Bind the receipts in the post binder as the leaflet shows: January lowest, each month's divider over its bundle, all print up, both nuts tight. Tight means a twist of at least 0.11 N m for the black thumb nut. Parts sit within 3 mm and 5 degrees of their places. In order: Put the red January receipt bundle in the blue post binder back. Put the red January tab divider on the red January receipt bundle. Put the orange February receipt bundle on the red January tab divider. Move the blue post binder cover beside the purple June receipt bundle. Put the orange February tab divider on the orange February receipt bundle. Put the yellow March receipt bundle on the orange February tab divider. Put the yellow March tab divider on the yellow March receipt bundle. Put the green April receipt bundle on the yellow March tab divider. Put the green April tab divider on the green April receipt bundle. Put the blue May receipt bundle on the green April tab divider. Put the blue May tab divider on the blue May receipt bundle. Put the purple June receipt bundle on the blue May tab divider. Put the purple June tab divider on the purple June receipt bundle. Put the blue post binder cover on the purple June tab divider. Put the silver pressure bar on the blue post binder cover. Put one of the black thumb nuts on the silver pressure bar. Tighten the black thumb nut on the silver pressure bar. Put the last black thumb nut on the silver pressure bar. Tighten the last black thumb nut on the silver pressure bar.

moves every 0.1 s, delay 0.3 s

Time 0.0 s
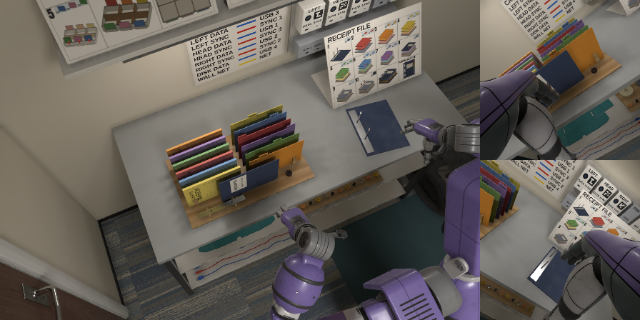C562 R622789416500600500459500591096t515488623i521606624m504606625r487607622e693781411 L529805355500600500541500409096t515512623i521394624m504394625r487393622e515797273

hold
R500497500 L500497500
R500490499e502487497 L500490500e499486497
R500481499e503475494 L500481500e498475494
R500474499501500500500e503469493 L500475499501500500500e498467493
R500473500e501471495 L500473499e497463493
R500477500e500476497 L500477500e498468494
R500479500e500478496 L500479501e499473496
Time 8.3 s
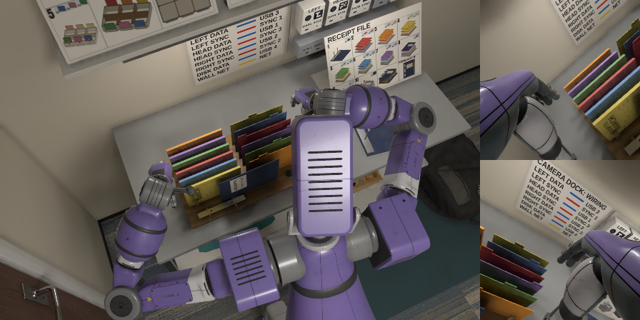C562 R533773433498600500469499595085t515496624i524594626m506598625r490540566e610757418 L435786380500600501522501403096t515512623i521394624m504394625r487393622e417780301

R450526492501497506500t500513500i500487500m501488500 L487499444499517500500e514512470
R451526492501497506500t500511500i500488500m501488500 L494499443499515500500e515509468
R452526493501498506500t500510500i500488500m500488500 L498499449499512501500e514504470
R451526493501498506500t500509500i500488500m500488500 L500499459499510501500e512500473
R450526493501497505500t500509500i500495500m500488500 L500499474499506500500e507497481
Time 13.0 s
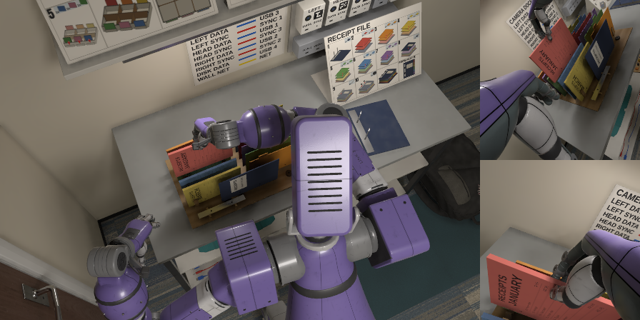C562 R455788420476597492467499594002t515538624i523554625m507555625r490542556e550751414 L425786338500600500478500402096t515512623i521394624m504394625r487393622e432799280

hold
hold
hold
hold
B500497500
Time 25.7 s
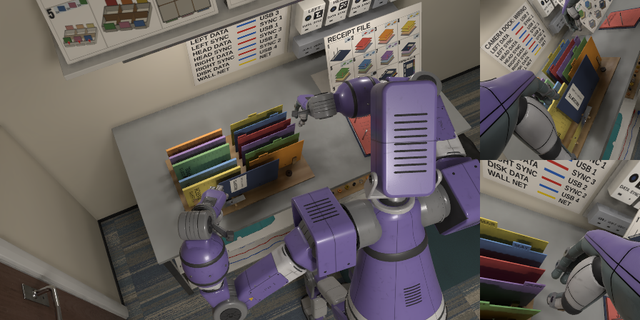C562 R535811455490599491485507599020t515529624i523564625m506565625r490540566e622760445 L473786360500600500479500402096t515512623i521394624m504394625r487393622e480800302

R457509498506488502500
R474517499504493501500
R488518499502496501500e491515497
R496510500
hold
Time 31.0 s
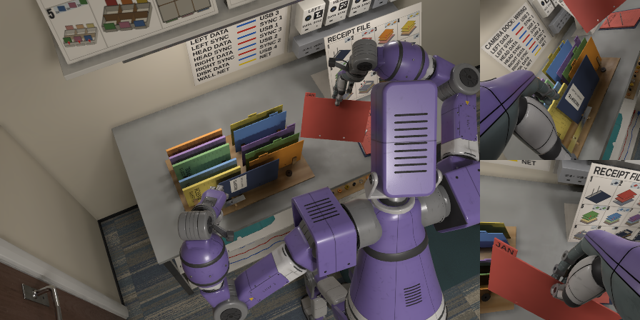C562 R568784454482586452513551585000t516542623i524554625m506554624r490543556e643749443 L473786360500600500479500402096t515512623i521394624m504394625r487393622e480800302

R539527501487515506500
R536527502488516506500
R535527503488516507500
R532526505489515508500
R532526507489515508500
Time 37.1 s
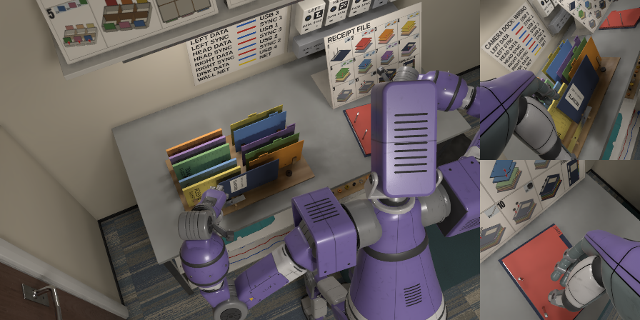C562 R608824473456588481565546560013t515533624i523561626m506561625r490541565e680768429 L473786360500600500479500402096t515512623i521394624m504394625r487393622e480799302

R462476494505485497500
R471482496504489498500
R485491498
hold
R500500500
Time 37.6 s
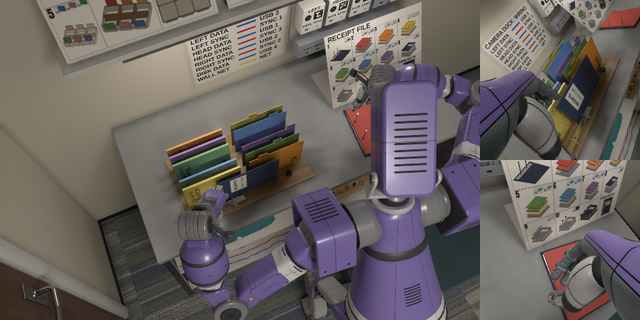C562 R586810468468592478547535581014t515532624i523562626m506561625r490541566e664762439 L473786360500600500479500402096t515512623i521394624m504394625r487393622e480800302

hold
hold
B500503500
B499508500
B499513500
B498519500
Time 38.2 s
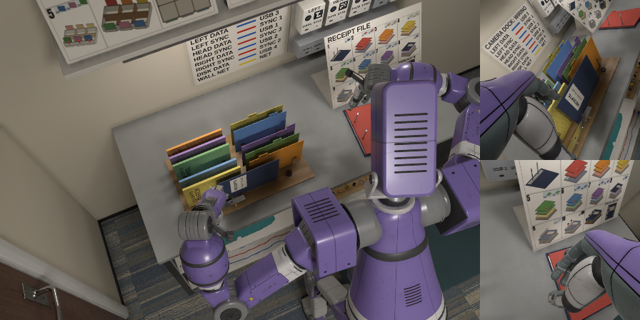C562 R584808468469592479545534583014t515532624i523562626m506561625r490541566e661761440 L473786360500600500479500402096t515512623i521394624m504394625r487393622e480800302

B498524500
B497527499
R499500500 B497531499
B497533500
B497536500
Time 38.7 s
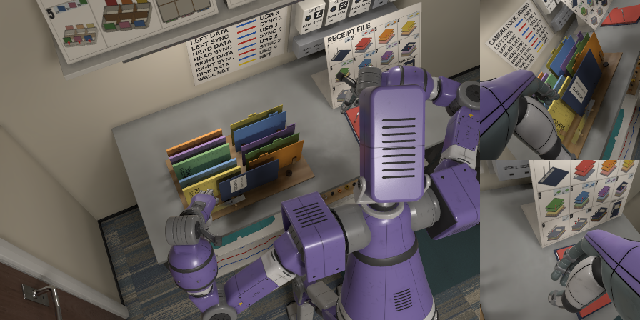C562 R577808465468592479545534583014t515532624i523562626m506561625r490541566e654761437 L466786357500600500479500402096t515512623i521394624m504394625r487393622e473800298

R499500500500499500500 B497537499
B497538499
B497536500
B496535500
B497532500
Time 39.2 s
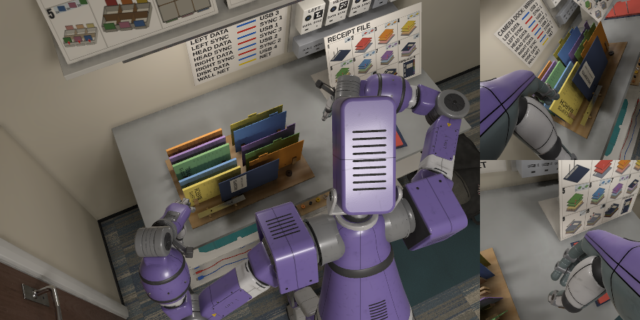C562 R558808457468592479544534583014t515532624i523562626m506561625r490541566e638761430 L448786349500600500479500402096t515512623i521394624m504394625r487393622e456800291

B497530499
B498525499
B498521500
B498516500
B499511500
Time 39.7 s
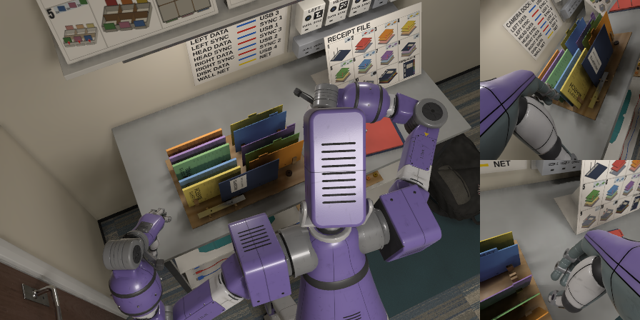C562 R542808450469592479544534583014t515532624i523562626m506561625r490541566e621761422 L431786342500600500479500402096t515512623i521394624m504394625r487393622e440800284

hold
hold
hold
hold
hold
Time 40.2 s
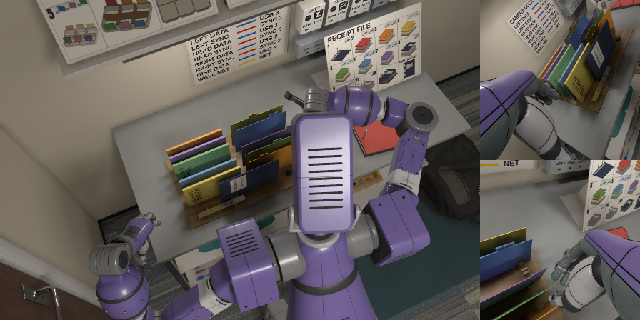C562 R537808447469593479544534583014t515532624i523562626m506561625r490541566e614761419 L426786340500600500479500402096t515512623i521394624m504394625r487393622e433800281

hold
hold
R487501499502495500500
R472502497504490499500
R457504495505486498500
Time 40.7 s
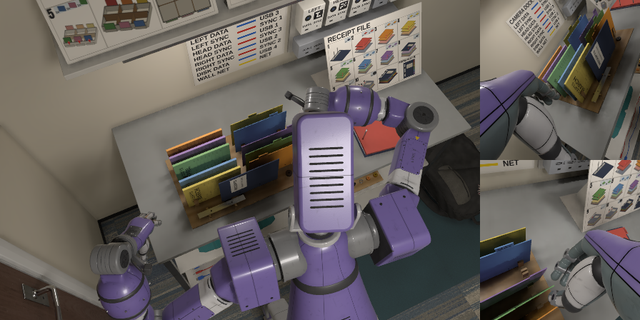C562 R537808448468592479544534583014t515532624i523562626m506561625r490541566e614761419 L426786340500600500479500402096t515512623i521394624m504394625r487393622e433800282

R448504494507484499500
R444504494507483500500
R445504495507483500500
R444503496507483500500
R443503497507483501500
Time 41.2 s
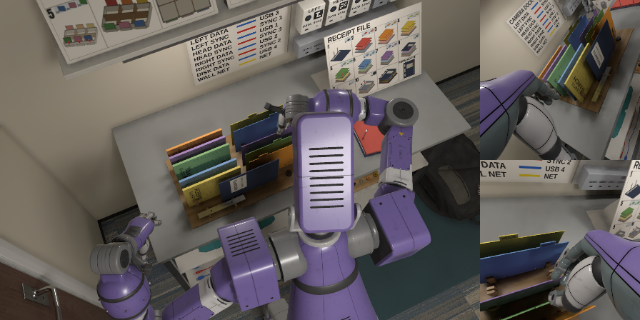C562 R518810445474595480525526593014t515532624i523562626m506561625r490541566e602762423 L426786340500600500479500402096t515512623i521394624m504394625r487393622e433800282

R445502498507484502500
R444502499507485502500
R445502500506486502500
R445502501506485503500
R446501503506486503500
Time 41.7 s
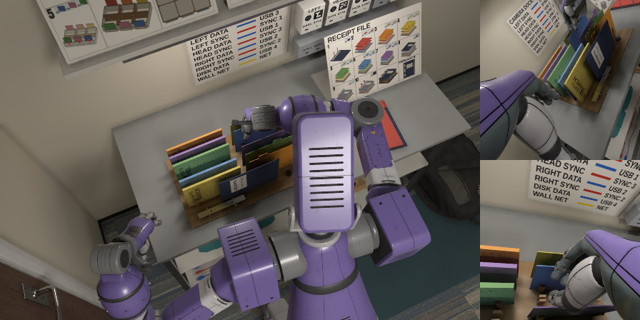C562 R489811442479597485495515599014t515532624i523562626m506561625r490541566e578763425 L426786340500600500479500402096t515512623i521394624m504394625r487393622e433800282

R446501503505487503500
R446501504505487504500
R449503505505488504500
R463511505504491503500
R480518503503495502500
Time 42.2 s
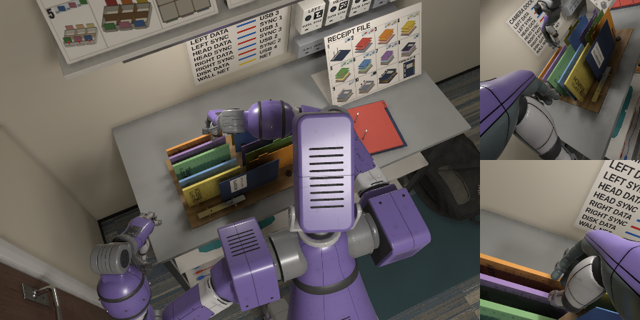C562 R459812442479597488469505595014t515532624i523562626m506561625r490541566e555765419 L426786340500600500479500402096t515512623i521394624m504394625r487393622e433799282

R492514502
hold
hold
hold
R500507501t500502500i500499500
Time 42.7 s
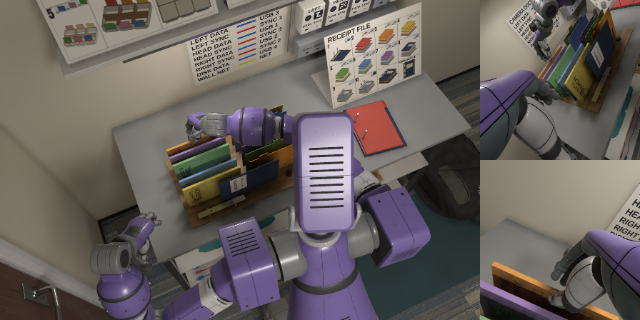C562 R445818443477597490458499591014t515532624i523562626m506561625r490541566e542769412 L426786340500600500479500402096t515512623i521394624m504394625r487393622e433800282

R500514501t501507498i500496499m500498499r500500499
R499516500t500501500i500499500m501500500r500499500
R500513500t501506498i500497499m500497499r500500499
R500509500t501510497i499495498m500495498r500500497
R500503500t501513496i499493498m499494498
Rr500500497
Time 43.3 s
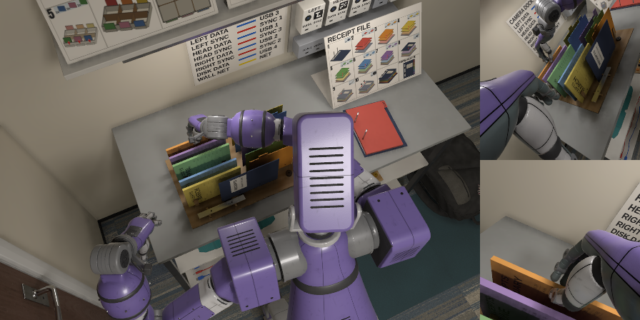C562 R445822443476597490459499591009t515536623i523559625m506561624r490540565e542771412 L426786340500600500479500402096t515512623i521394624m504394625r487393622e433800282

Rr500500497
Rt501512496i499493498m500495498
Rt502520491i498489496m500491496r500500497
Rt503522490i498488495m500490495r500501497
Rt503523490i498487495m499489496
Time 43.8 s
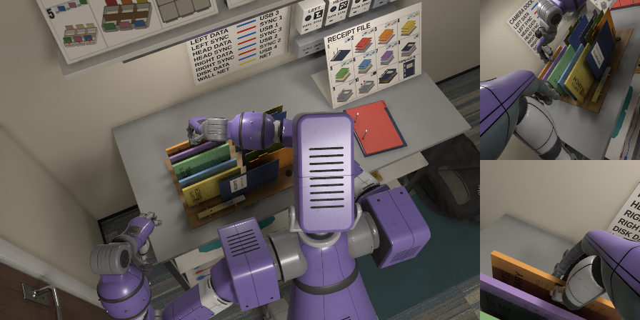C562 R445824443476597490459499591004t516539623i523558625m506558624r490540562e541772411 L426786340500600500479500402096t515512623i521394624m504394625r487393622e433800282

R500498500r500501498
R500489500r500501498
R500477500m500490495
R500465500
R501458499
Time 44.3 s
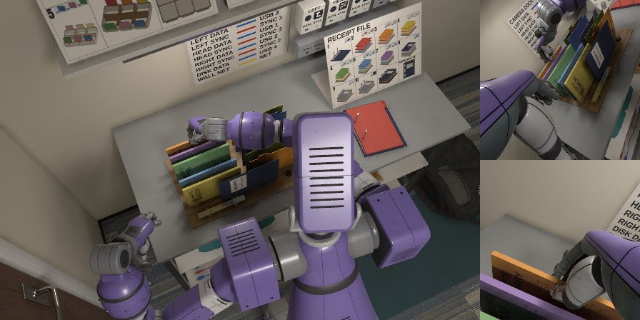C562 R445824443476597490459499591002t515540623i523557625m505557624r490542557e542772411 L426786340500600500479500402096t515512623i521394624m504394625r487393622e433800282

R502454495499502500500
R504452490499504500500
R505451486500505500500
R506451484500506500500
R507454482500508500500e501464494 Le500500500
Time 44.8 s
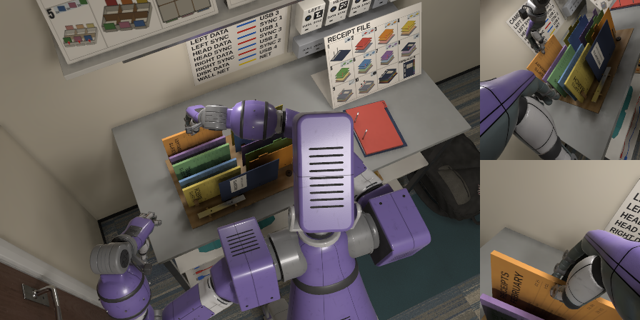C562 R446804441476597490460500592002t516540623i523557625m506557624r490542556e542763412 L426786340500600500479500402096t515512623i521394624m504394625r487393622e433800282

R507456481500510500500e499461491
R507467482500511499500e497474491
R506479485500511499500e496484492
R503490491500508500500
hold
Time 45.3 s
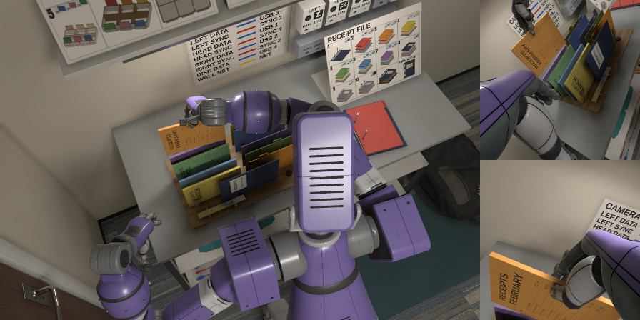C562 R449779433474597494474499597002t515540623i523557625m507557624r490542556e544745411 L426786340500600500479500402096t515512623i521394624m504394625r487393622e433800282

hold
R501499501
hold
B500497500
B501492500
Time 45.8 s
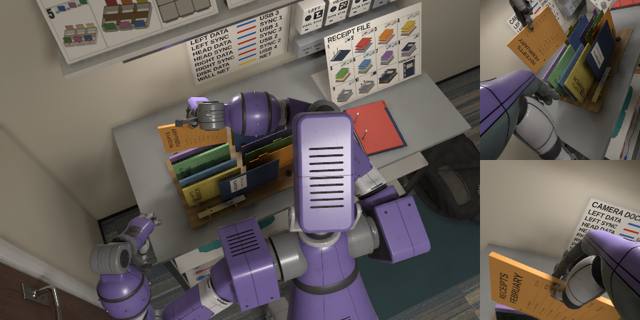C562 R451776430474597497483499599002t515540623i523557625m507557624r490542556e543741408 L426786340500600500479500402096t515512623i521394624m504394625r487393622e433800282

B501486500
Ri498488495m499489494r500501500 B501481500
B502476500
B502472500
B503469500
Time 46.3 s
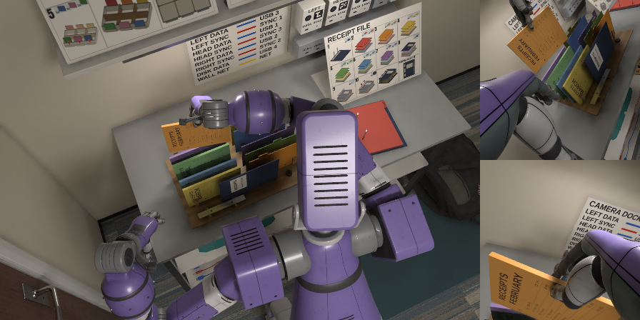C562 R454776431474597497483499599002t515540623i523557625m507557624r490542556e546741410 L430786341500600500479500402096t515512623i521394624m504394625r487393622e436800283

B503466500
B503464500
B503463500
B503464500
B503464500
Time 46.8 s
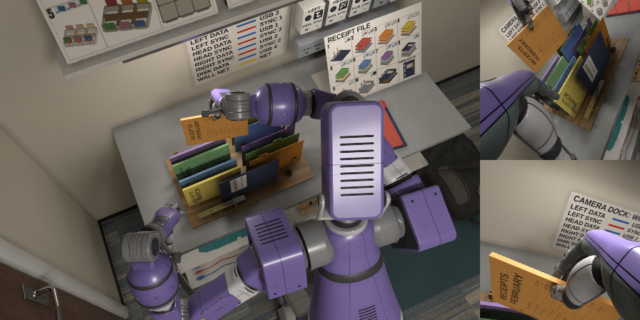C562 R469776438474597497483499599002t515540623i523557625m506557624r490543556e560741416 L444786348500600500479500402096t515512623i521394624m504394625r487393622e450800289

B502465500
B502467500
B502471500
B502476500
B502480500
